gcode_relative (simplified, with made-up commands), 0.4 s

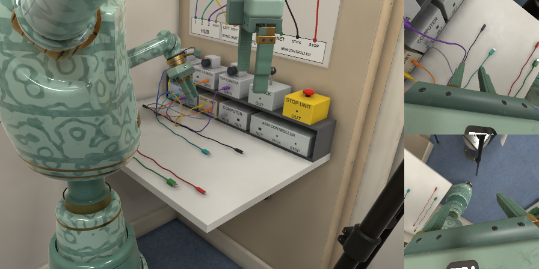R 349 -298 451, 0 0 -100, 0 -100 0, 110. L 317 404 167, 43 -26 -87, -52 -86 -1, 32. Base. Camera 205 -860 611, 11 90 -43, 99 -10 4

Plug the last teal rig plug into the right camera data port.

T2 G91 G1 X17.3 Y-71.2 Z-59.5 A-0.2 B-0.1 C-13.5 S31.9
